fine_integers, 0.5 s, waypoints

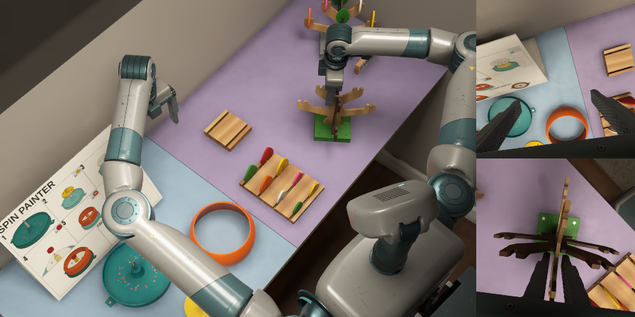R 580 -416 156, 0 0 -100, -68 73 0, 22. L 749 101 307, 0 0 -100, 0 -100 0, 128. Camera -81 495 1636, 40 -33 -86, -67 -75 -3
58031,-41628,15556,11519,-29200,20,2160,74873,10131,30668,31414,-1,-19,12800

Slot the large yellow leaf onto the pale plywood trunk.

57873,-40563,26999,12802,-28626,-58,2160,74881,10127,30669,31415,2,-6,12800
